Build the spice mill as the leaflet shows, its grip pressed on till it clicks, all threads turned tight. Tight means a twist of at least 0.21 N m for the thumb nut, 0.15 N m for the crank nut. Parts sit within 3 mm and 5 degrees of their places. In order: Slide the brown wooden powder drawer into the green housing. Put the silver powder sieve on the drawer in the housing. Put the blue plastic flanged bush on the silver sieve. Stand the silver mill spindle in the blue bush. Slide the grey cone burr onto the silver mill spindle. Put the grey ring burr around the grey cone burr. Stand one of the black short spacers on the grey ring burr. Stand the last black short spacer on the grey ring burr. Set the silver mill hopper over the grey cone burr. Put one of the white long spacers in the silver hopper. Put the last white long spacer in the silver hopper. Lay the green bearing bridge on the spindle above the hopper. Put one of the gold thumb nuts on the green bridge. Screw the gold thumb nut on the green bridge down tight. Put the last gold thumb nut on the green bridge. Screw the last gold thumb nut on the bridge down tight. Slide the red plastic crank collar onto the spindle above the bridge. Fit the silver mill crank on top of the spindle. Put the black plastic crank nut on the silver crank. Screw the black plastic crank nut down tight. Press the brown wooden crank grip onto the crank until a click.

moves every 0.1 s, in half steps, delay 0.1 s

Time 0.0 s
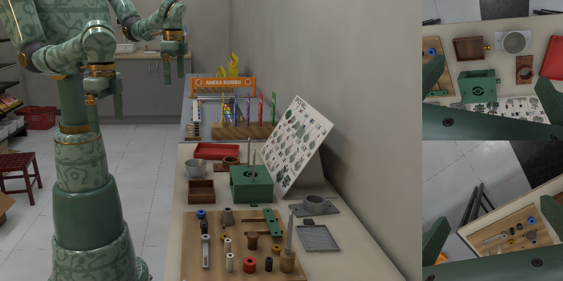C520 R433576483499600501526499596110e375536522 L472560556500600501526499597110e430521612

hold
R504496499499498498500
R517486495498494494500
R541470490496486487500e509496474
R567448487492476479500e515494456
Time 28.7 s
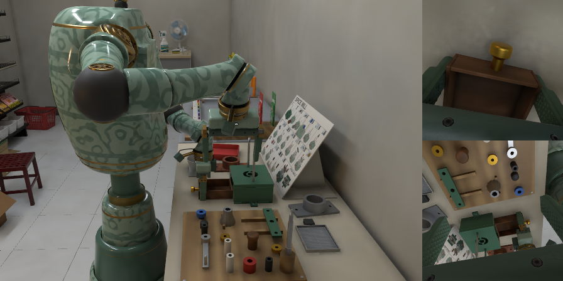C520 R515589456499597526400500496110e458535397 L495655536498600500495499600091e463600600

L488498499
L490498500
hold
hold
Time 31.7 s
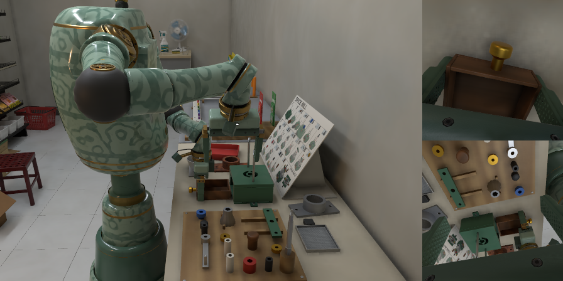C520 R515589456499597526400500496110e458535397 L493654535497600501498499600090e464600599

L510502502
L508506502
L508510504
L507512512502500500500
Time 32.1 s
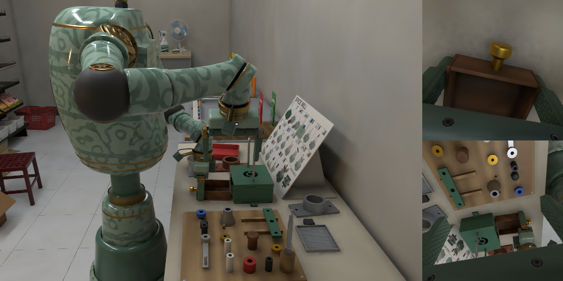C520 R515589456499597526400500496110e458535397 L494655535497600501503499600091e465599600

L507512518502496500500
L511510512502490500500
L514510501502484500500
L514510499502486500500
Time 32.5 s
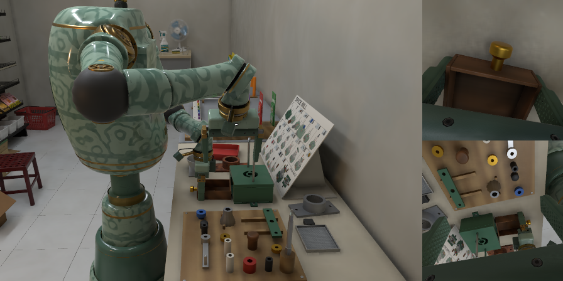C520 R515589456499597526400500496110e458535397 L494655536497600501501499600091e464599601

hold
hold
hold
L504508504
L498508504
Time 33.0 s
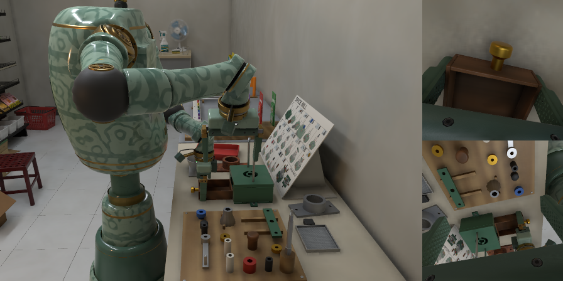C520 R515589456499597526400500496110e458535397 L495655535496600500495499600091e464599599

L492506502
L488506501
L488504501
hold
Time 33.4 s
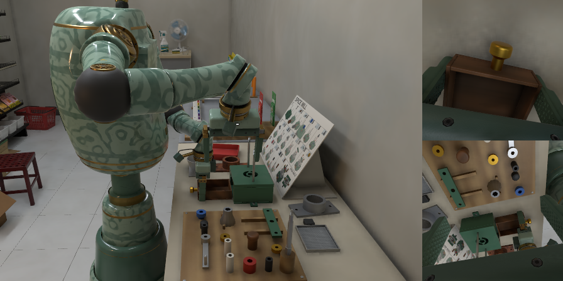C520 R515589456499597526400500496110e458535397 L493655535497600501494499600091e463600600

hold
hold
L498502508502510500500
L497498512502520500500
L504498510
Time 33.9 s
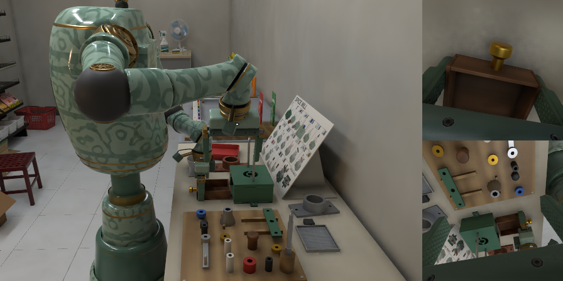C520 R515589456499597526400500496110e458535397 L493655536496600501497499600091e463600600

L510500504500504500500
L508504500
L506508502
L506510510
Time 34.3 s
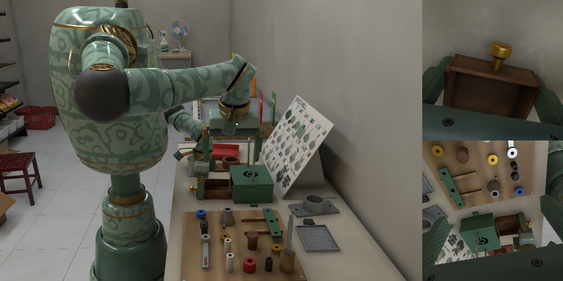C520 R515589456499597526400500496110e458535397 L494655537496600501503499600091e464599601

L505508516502498500500
L510508510502490500500
L512508499500484500500
L512508499502488500500
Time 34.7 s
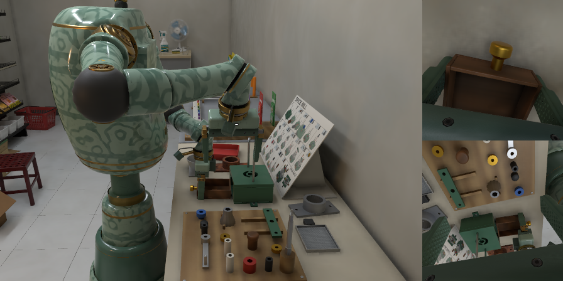C520 R515589456499597526400500496110e458535397 L494655537496600501501499600091e464599602

hold
hold
hold
L498504504
L490498502
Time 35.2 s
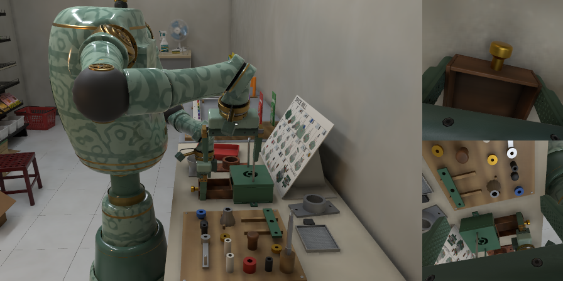C520 R515589456499597526400500496110e458535397 L494655537496600500495499600091e464600601

L486490495
L490484490500500498500
L494488492
hold
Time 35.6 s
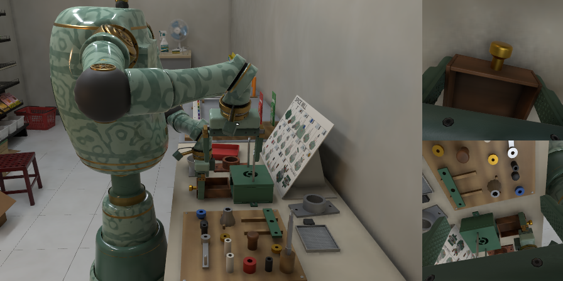C520 R515589456499597526400500496110e458535397 L493653536496600501495499600090e463600600

hold
hold
L502498502500508500500
L506496502500516502500
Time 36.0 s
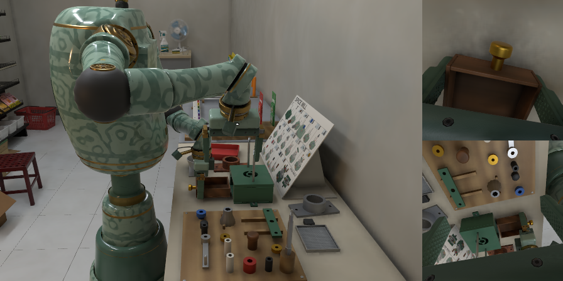C520 R515589456499597526400500496110e458535397 L492653535497600501496499600090e463600600

L510496500500512502500
L512498501
L508504500
L502508502
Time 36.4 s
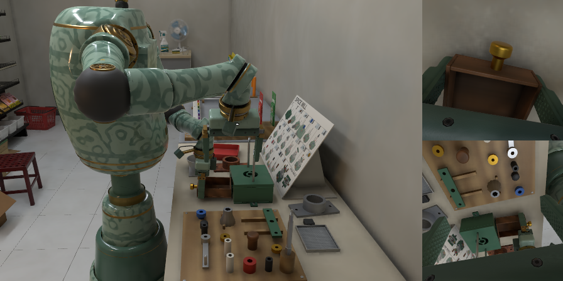C520 R515589456499597526400500496110e458535397 L495652536495600501503499600090e465599599

L500506510
L501502516500498500500
L504500504500490500500
L506500490500484502500
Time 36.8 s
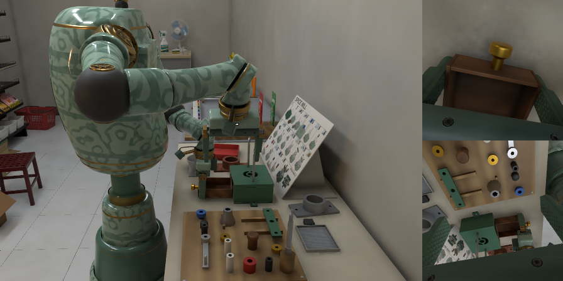C520 R515589456499597526400500496110e458535397 L495653538496600501502499600091e464599601

L504500490500488500500
hold
hold
L500500500500500502500
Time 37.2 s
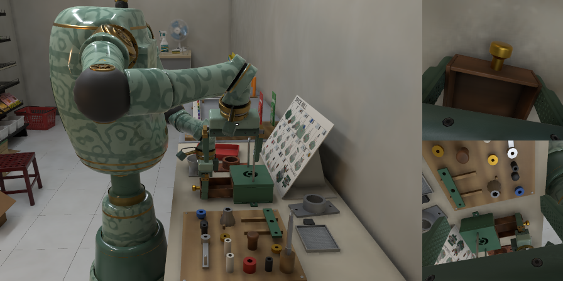C520 R515589456499597526400500496110e458535397 L496653536496600500495499600090e464599599

hold
hold
L516498501
L534498501
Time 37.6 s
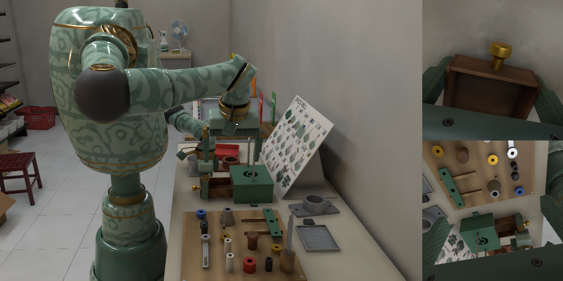C520 R515589456499597526400500496110e458535397 L496653536496600500495499600091e465599599

L550498502
L558498502e536482492
L562498503
L558498502
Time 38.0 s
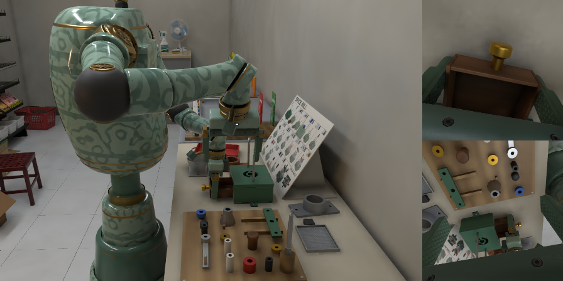C520 R515589456499597526400500496110e458534397 L506653536495600501495499600091e471597597

L544498502
L530498501
L514498501
L504498500
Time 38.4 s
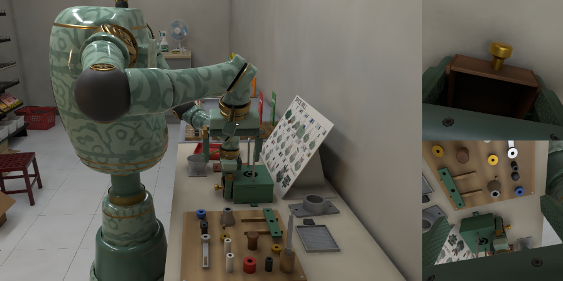C520 R515589456499597526400500496110e458534397 L516653537495600501495499600091e476594594

hold
hold
L500500500500500500515
hold
hold
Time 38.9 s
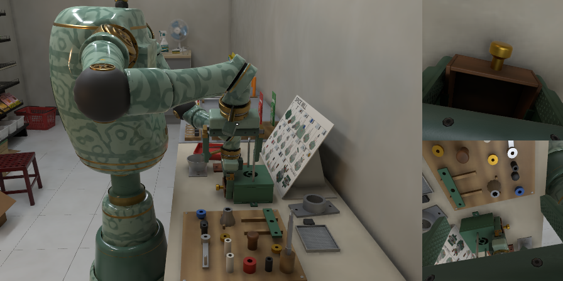C520 R515589456499597526400500496110e458534397 L516653537495600501495499600105e476594594

hold
L490498500
L474496499
L462496498
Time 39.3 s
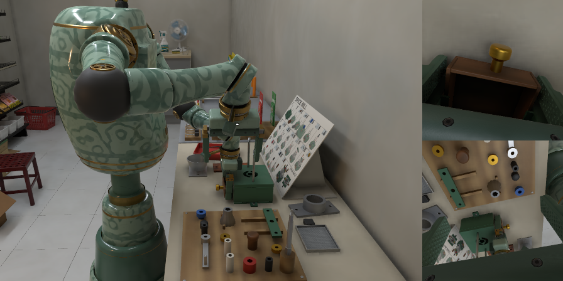C520 R515589456499597526400500496110e458534397 L515653536495600500495499600105e476594595

L460498500
L470498501
L486498499500500500500
hold
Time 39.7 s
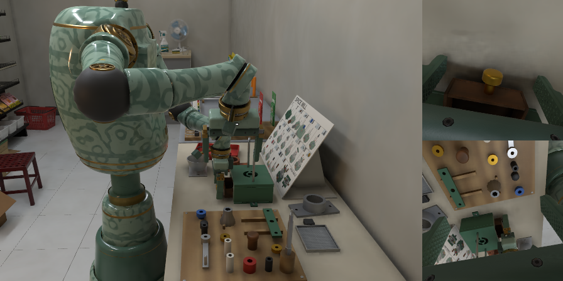C520 R515589456499597526400500496110e458534397 L508652536496600500495499600105e472596597

L500500500
hold
L500500500500500500460
L500500500500500500460
L500500500500500500460
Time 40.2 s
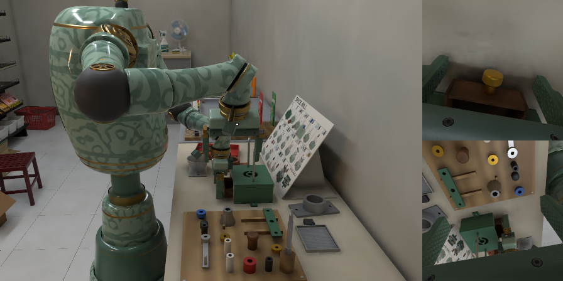C520 R515589456499597526400500496110e458534397 L508652536496600501495499600073e472596597

L500498500500500500470
hold
hold
L506500500500500496500
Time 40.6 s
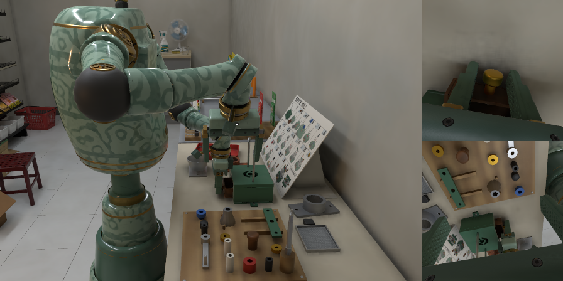C520 R515589456499597526400500496110e458534397 L508652536496600501495499600035e472596597

L518500501500500492500
L526498501501500488500
L528496501501500486500
L528498501501502486500
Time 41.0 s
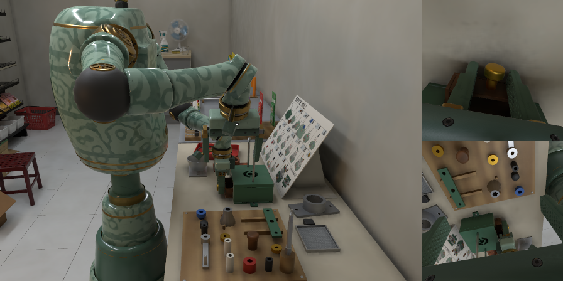C520 R515589456499597526400500496110e458534397 L511652536501600501495499600035e473596597

L526498503500502490500
L522498503500500494500
L518498501
L512500501500500498500
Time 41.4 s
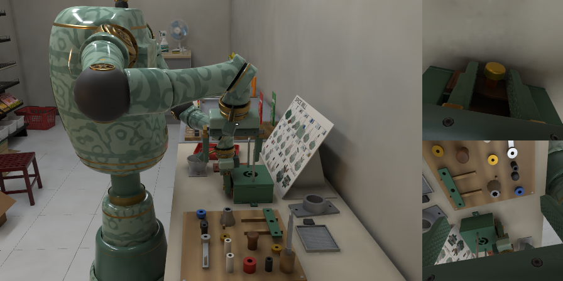C520 R515589456499597526400500496110e458534397 L517652537508600501495499600035e474595597

L506500500
hold
hold
L506498502
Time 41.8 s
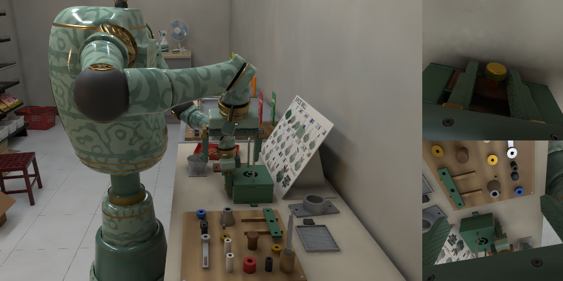C520 R515589456499597526400500496110e458534397 L518652536508600501496499600035e475595597

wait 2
L496486502
L480464501
L466444511500502500500
L465426531500506500500e490502536
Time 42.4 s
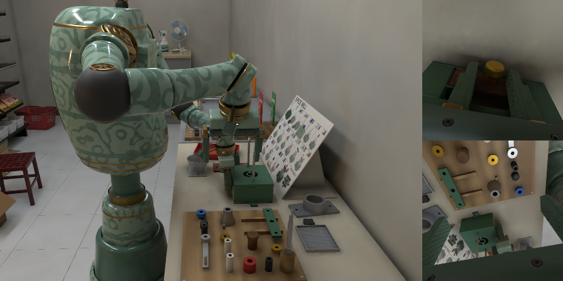C520 R515589456499597526400500496110e458534397 L515647537509600501496499600035e473596599

L471430559500510502500
L480448589502516504500
L485462607502518504500
L487466612502520504500
